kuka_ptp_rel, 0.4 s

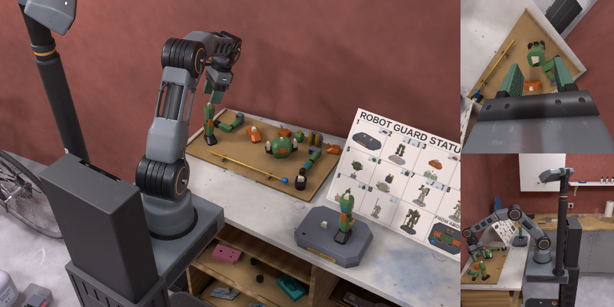R joints -14 32 85 16 77 44, 505 164 194, -28 20 -94, 57 82 0, 56. Torso joints 580. Base. Camera -615 -714 1121, 62 45 -64, 56 -83 -4

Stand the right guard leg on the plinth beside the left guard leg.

PTP_REL {A1 -0.76, A2 0.03, A3 3.57, A4 -0.44, A5 -3.84, A6 -0.82}
